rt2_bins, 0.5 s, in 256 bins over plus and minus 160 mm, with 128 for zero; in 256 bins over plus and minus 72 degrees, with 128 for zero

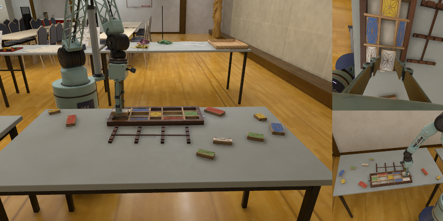R 602 -30 74, 1 -7 -100, 70 -71 6, 55. Base. Camera 1622 -699 585, -65 65 -41, 71 71 0

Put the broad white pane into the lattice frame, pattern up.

0 124 135 126 128 128 131 190 128 128 128
